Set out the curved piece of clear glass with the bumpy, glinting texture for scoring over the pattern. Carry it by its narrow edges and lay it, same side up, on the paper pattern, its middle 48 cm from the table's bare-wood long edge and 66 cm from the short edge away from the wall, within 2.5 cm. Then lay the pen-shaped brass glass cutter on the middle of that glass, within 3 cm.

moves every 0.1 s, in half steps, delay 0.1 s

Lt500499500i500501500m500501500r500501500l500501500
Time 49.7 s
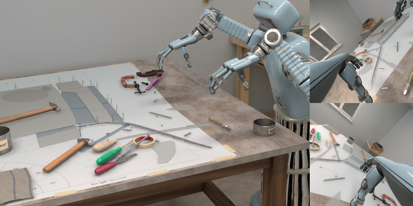C520 R516639746500600500400500490108t516523626i525655627m507655627r489656622l472656603e568599825 L564639657500600500600500510108t516477626i525345627m507345627r489344622l472344603e644645625

R503500507 L496502500t500492502i500511500m500511500r500511500l500507503
R507500517 L488508496t500491502i500511500l500508503
R511498534 L475516490t500492501i500499500m500499500r500505500l500504502
R516498554 L457526484500498500500t500494502i500504501m500503501r500502500l500502500
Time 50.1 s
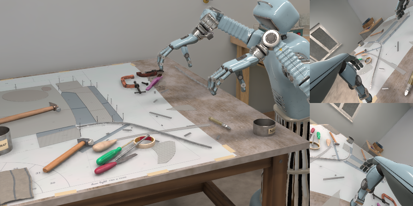C520 R517639748500600500400500490108t516523626i525655627m507655627r489656622l472656603e569599826 L562641656500600500600500510099t516470628i525355627m506355627r489354622l472352606e644645625

R524500572 L443536479t500499501i500503500m500502500
R527500586 L430542475501498502500t500498498i500504499r500502500
R528500594 L423546474499496503500t500498499i500499500m500499500
R529500598 L421548473t500492499i500503501m500501500
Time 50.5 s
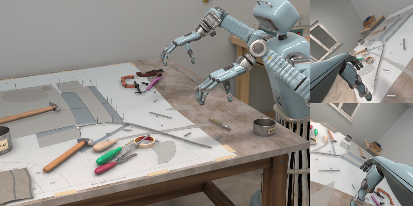C520 R522639765499600500401499490108t516523626i525655627m507655627r489656622l472656603e577601841 L548649651501600501599499511094t516466629i525356627m506355628r489355622l472353606e642644625

R531500597 L420548471499498503500t500499501i500503501
R531500595 L420548471501496502500t500496501i500506501m500503500
R530500594 L420550471t500496501i500506500m500504500e455508505
R531498595 L420550471t500504498i500498499m500500499e445536508
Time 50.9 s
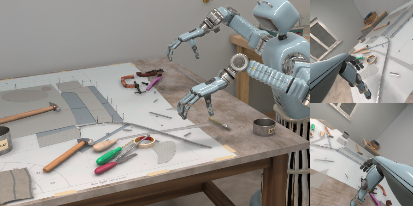C520 R529639786499600500401499490108t516523626i525655627m507655627r489656622l472656603e594605858 L531660645502600500599498514088t516463630i525360629m506357628r489355622l472353606e636639625

R528498588 L421550473500496504500t500503497i500495499m500499500
R523500575 L423550474
R517500556 L429548476499498503500t500501498m500499500
R512500536 L438544479498498501500
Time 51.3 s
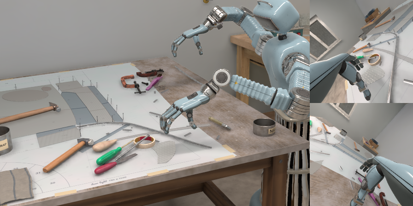C520 R535639804500600500401500490108t516523626i525655627m507655627r489656622l472656603e616608868 L513671639501600501599499515093t516465627i525356628m506356627r489355622l472353606e623647628

R505498519 L456532485
L473520491499498503500
L485510495
R502500499
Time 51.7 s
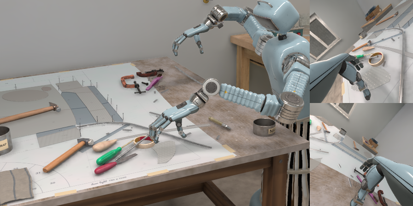C520 R536639808500600500401500490108t516523626i525655627m507655627r489656622l472656603e621609870 L505678636501600500599499516093t516465627i525356628m506356627r489355622l472353606e614652632

hold
hold
hold
hold
L496504500
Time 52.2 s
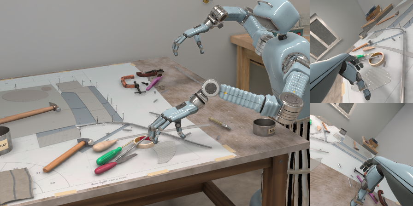C520 R536639808500600500400500490108t516523626i525655627m507655627r489656622l472656603e621609870 L504678636500600500599500517093t516465627i525356628m506356627r489355622l472353606e614653632

L491512499
L487522499500502500500
L487530499
L491532499
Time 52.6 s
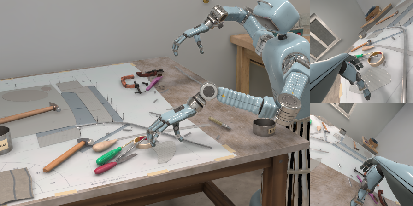C520 R536639808500600500400500490108t516523626i525655627m507655627r489656622l472656603e621609870 L502682636500600500599500516093t516465627i525356628m506356627r489355622l472353606e612654633

L497530499
L502524499
L502520499
L500516500
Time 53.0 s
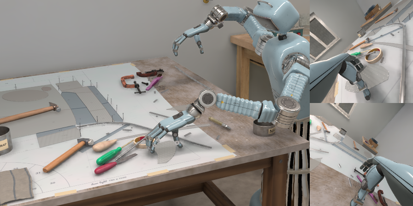C520 R536639808500600500400500490108t516523626i525655627m507655627r489656622l472656603e621609870 L501688635500600500599500516093t516465627i525356628m506356627r489355622l472353606e612657634

L500512500
L500514500
hold
hold
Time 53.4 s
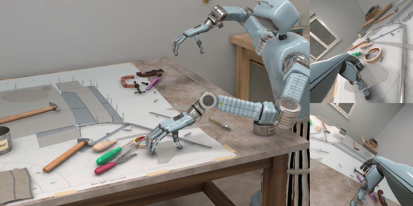C520 R536639808500600500400500490108t516523626i525655627m507655627r489656622l472656603e621609870 L501688635499600500599501516092t516465627i525357627m506357627r489355623l472353606e612658634

L502508499t500488501i500512500m500512501r500512500l500512500
L502504499
Lt500496500i500501500m500501500r500506500l500505499
L502504499t500497500i500501500m500502500r500503500l500502499
L503504492501496497500t500497500i500502500m500502500r500505500l500504500
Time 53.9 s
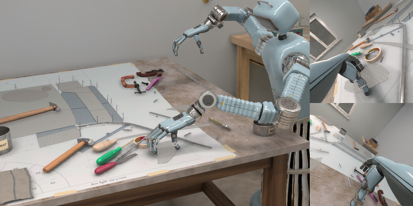C520 R536639808500600500400500490108t516523626i525655627m507655627r489656622l472656603e621609870 L501688635499600500599501516074t516456628i525365627m506365627r489366622l472364606e612658634

L506504483501492497500t500496500i500506500r500503500l500503500
L515504466499486498500t500496501
L520504452499480498500t500497500i500504500m500503500r500504500l500503500
L521504445501476497500l500504500
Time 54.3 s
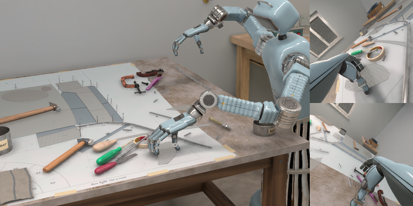C520 R536639808500600500400500490108t516523626i525655627m507655627r489656622l472656603e621609870 L502688632500600500598500521070t516453628i525366627m506367627r489369623l472366606e613658633

L521504445501474497500i500504501
L521504445500476500500t500497501m500502501r500502500l500502500
L521504443499476498500
L521504443499476498500t500498500
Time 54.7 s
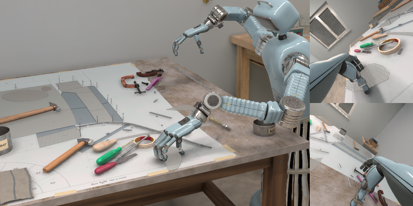C520 R536639808500600500401500490108t516523626i525655627m507655627r489656622l472656603e621609870 L507688620499600501592500538069t516452628i525367627m507368627r489373622l472370606e616657632

L521506445499476498500
L521506445499476498500t500496500m500502500
L521506449499476498500i499503500
L516506459501482497500t500497500
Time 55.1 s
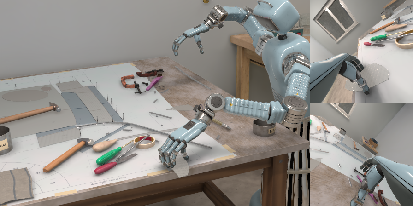C520 R536639808500600500400500490108t516523626i525655627m507655627r489656622l472656603e621609870 L511688608499600500584500554068t516453628i525367627m507369627r489374622l472371606e618656631

L511504474501488497500t500498500i500502500m500501500
L506494487t500499500i500501500
L504484494500498500500t500501500i500499500m500499500r500499500l500499500
L507476491498506505500t500504500i500497500m500497500r500497500l500497500
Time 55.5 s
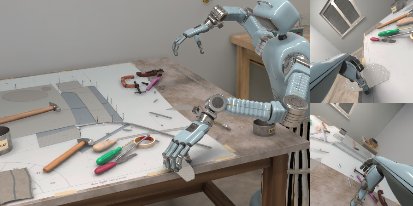C520 R536639808500600500400500490108t516523626i525655627m507655627r489656622l472656603e621609870 L513688602500600501579499562068t516452628i525368627m507369627r489374622l472371606e618655631

L513474484493514509500t500510499i500492500m500491500r500486500l501489501e537482486
L517484478491522514500
L520490475490526519500
L522494474489526517500l500496499
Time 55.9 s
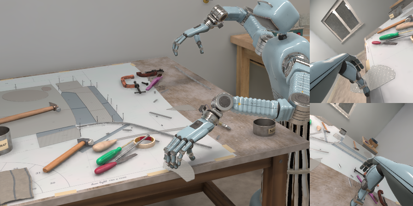C520 R536639808500600500400500490108t516523626i525655627m507655627r489656622l472656603e621609870 L515683598493600497584508553081t516459627i525361627m507362627r489362623l473361607e625652628

L520494475491524516500
L516496481494516513500
R500500500 L510496487497510508500
L504498494
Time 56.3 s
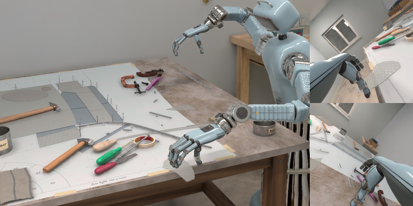C520 R536639808500600500401500490108t516523626i525655627m507655627r489656622l472656603e621609870 L519682593480598492590521537084t516461627i525360627m507360627r489360623l473357606e635651626

hold
L500500500500500500500
L500500500
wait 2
L501506502
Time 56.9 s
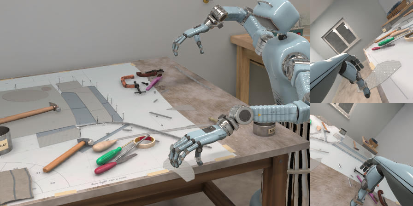C520 R536639808500600500400500490108t516523626i525655627m507655627r489656622l472656603e621609870 L519682592478597492591523535084t516461627i525360627m507360627r489360622l473357606e636651626

L501514502
L501524502
L501530502498500501500
L501532502
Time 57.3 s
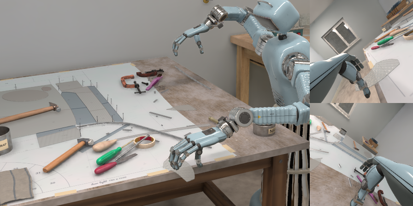C520 R536639808500600500400500490108t516523626i525655627m507655627r489656622l472656603e621609870 L519685593478597492591523535084t516461627i525360627m507360627r489360622l473357606e636653626

L500530500t499500500i500501500r500503500l500503500
L500524500t500498500i500502500m500501500
L501516502t500497500i500504500m500504500r500503500l500503500
L502508499i500502500m500501500
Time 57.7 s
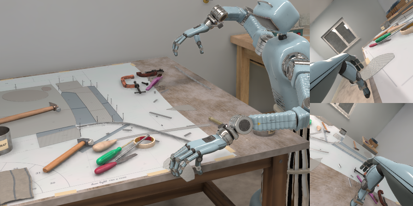C520 R536639808500600500400500490108t516523626i525655627m507655627r489656622l472656603e621609870 L519692593478597491591524535084t516461627i525361627m507360627r489362622l473360606e636657627

Li500502500m500503500
Lm500501500
hold
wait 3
Lt500494500i500506500m500506500r500506500l500506500
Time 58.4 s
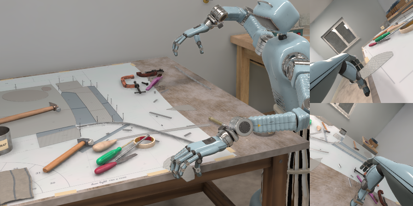C520 R536639808500600500400500490108t516523626i525655627m507655627r489656622l472656603e621609870 L519693592478597491591524535077t516457628i525364627m507364627r489363622l473361606e636657627

Lt500499500i500501500m500501500
Lt500495500i500504500m500502500r500506500l500506500
Lt500490501i499508501m500504500r500505500l500504500
Lt500486501i499511501m500506500
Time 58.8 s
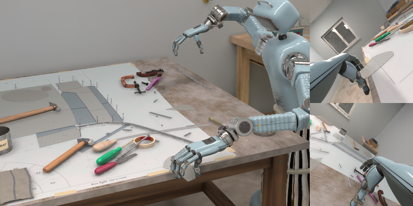C520 R536639808500600500400500490108t516523626i525655627m507655627r489656622l472656603e621609870 L519693592478597491591524535070t516453628i525368627m507366627r489369622l473367606e636657627

Lt500501500i500499500r500505500l500504500
L501498502i500499500m500505500r500501500
Lt500500499i500503500m500501500
Lt500491500i500507500m500501500
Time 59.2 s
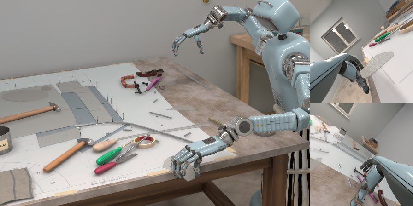C520 R536639808500600500400500490108t516523626i525655627m507655627r489656622l472656603e621609870 L519693593478597491591524535065t516452628i525368627m506372627r489373622l473372606e636657627

Lt500485500i500510500m500502500r500502500
hold
L500498500t500488500i499510500m500505500r500503500l500502500
L500492500i499511500r500503500
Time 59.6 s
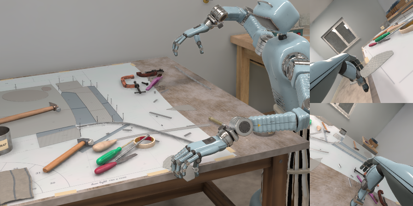C520 R536639808500600500400500490108t516523626i525655627m507655627r489656622l472656603e621609870 L519693593478597491591524535059t516446628i525369627m507371627r489372622l473372606e636657627

L500486500l500501500
L500478500t500491499
L501472502
L501466502
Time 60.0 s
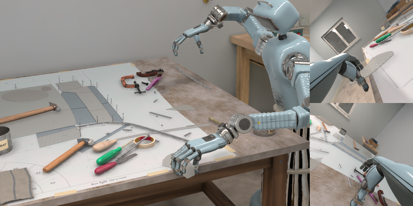C520 R536639808500600500400500490108t516523626i525655627m507655627r489656622l472656603e621609870 L519689592478597491591524535059t516445628i524369627m507372628r489373622l473373606e636656627

L500462504
L494462517
L489468532
L486476542
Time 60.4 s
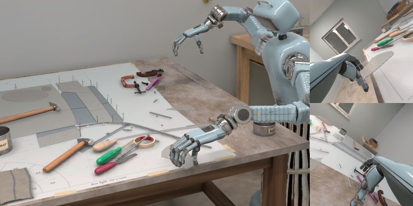C520 R536639808500600500400500490108t516523626i525655627m507655627r489656622l472656603e621609870 L518682595478597491591523535059t516446628i524369627m507372628r489373622l473373606e636652626

L485482544
L488488535
L492492523
L496496512
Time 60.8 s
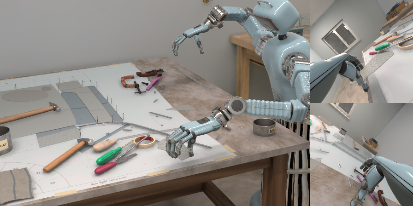C520 R536639808500600500400500490108t516523626i525655627m507655627r489656622l472656603e621609870 L515678603478597491591523535059t516446628i524369627m507372628r489373622l473373606e634652627

hold
hold
hold
L498494507
L496486517
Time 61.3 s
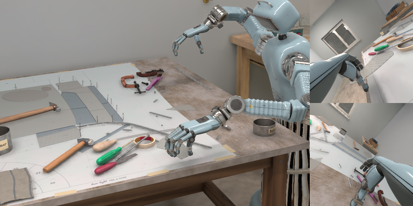C520 R536639808500600500400500490108t516523626i525655627m507655627r489656622l472656603e621609870 L515678604478597491591523535059t516446628i524369627m507372628r489373622l473373606e634653627

L491476531500502500500
L485468549500504500500
L479466568501506497500
L475470585501508497500
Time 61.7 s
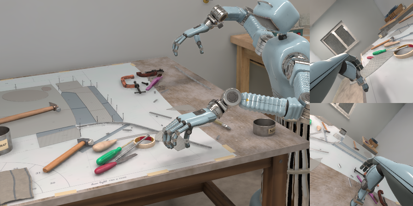C520 R536639808500600500400500490108t516523626i525655627m507655627r489656622l472656603e621609870 L512673613478597492591523533059t516446628i524369627m507372628r489373622l473373606e632652627

L473482596500508500500
L472494599500508500500e458512512
L470498600501508497500e450512515
L470498600501508497500
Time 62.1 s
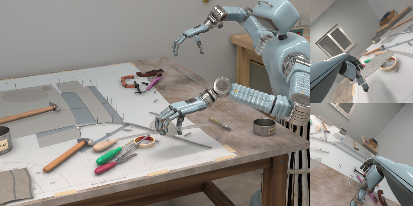C520 R536639808500600500400500490108t516523626i525655627m507655627r489656622l472656603e621609870 L506670634479598493594522528059t516446628i524369627m507372628r489373622l473373606e623653629

L471500601500508500500
L471500601500508500500
L471500601501508497500
L470500600501508497500
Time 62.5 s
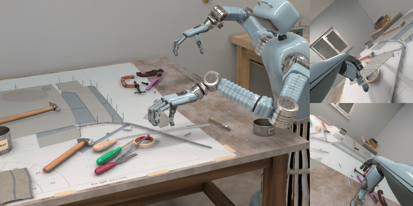C520 R536639808500600500400500490108t516523626i525655627m507655627r489656622l472656603e621609870 L499670657480598494595521523059t516446628i524369627m507372628r489373622l473373606e611658635

L470500600500508500500
L473502601500508500500
L473502601499508498500
L470500600499508498500
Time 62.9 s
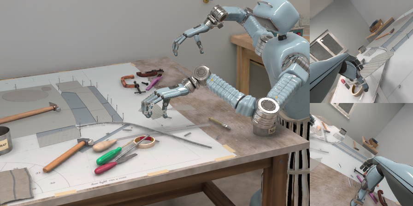C520 R536639808500600500400500490108t516523626i525655627m507655627r489656622l472656603e621609870 L493670679481598494597519517059t516446628i524369627m507372628r489373622l473373606e597661644

L470500600502508499500e444498556
L473500601502508499500
L472500599500508500500
L470502600500508500500
